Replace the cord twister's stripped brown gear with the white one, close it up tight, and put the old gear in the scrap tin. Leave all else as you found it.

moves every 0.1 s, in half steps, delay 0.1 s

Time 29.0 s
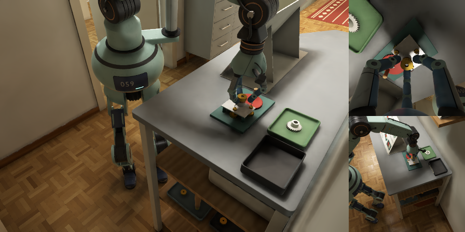C540 R549610400501600499409501541028t500478647i519511647m481511647e491501446

Rt500505500i495497500m500499500
Rt500503499i496498498m504498498
Rt500507497i490494495m511494495
R500500500500492500500t500509495i488493493m514492493
R500500500500450500500m513493494
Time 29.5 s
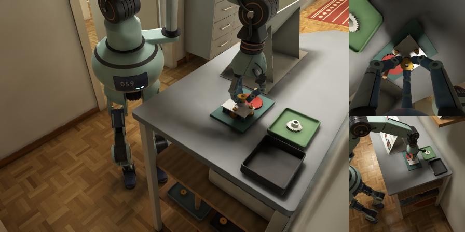C540 R549610400501600499408501540023t500481647i516509647m482510647e491501446

R500498500500404500500
R500498500500384500500t500509496i488493494
R500498500498380499500t500510495i487492493m515493493
R500498500498380499500t500512495i485491492m516492492
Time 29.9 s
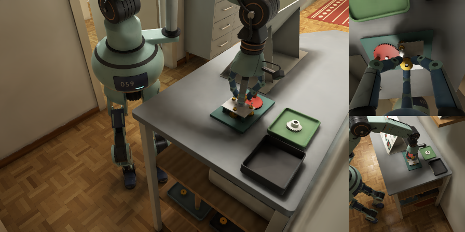C540 R549610400501600500404501472022t500481646i515509646m482510646e491501445

R498498499500382500500t500512494i485491491m517491491
R498498499500380500500
R498498499500378500500
R498498499500378500500
